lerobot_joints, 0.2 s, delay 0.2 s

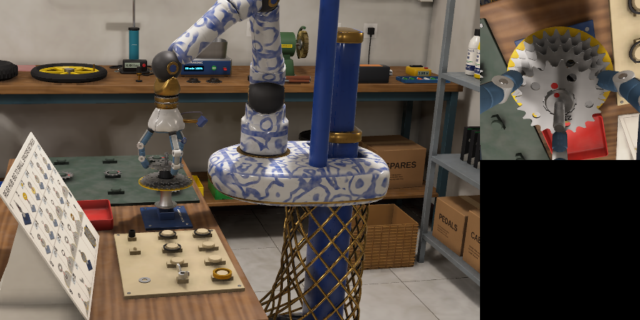R joints -76 24 -47 114 22 52 -28, 379 243 142, -1 0 -100, 69 72 -1, 84, tips 0 -50 147, 43 25 147, -44 25 147. Torso joints 518. Base. Camera 602 2030 689, -22 -93 -28, -98 21 4
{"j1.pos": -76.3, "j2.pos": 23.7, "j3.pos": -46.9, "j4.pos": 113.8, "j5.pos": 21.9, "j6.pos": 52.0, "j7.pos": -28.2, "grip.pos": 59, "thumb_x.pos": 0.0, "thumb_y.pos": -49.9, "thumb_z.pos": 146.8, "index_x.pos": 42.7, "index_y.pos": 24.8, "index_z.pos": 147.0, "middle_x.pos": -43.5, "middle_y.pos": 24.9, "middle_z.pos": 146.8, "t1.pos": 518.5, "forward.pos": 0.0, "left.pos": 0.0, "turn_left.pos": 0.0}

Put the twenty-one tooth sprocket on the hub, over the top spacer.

{"j1.pos": -74.8, "j2.pos": 25.5, "j3.pos": -45.3, "j4.pos": 114.9, "j5.pos": 23.7, "j6.pos": 49.5, "j7.pos": -29.7, "grip.pos": 49, "thumb_x.pos": 0.0, "thumb_y.pos": -48.2, "thumb_z.pos": 146.7, "index_x.pos": 40.2, "index_y.pos": 23.2, "index_z.pos": 146.9, "middle_x.pos": -42.5, "middle_y.pos": 24.0, "middle_z.pos": 146.7, "t1.pos": 518.5, "forward.pos": 0.2, "left.pos": -0.2, "turn_left.pos": 0.0}
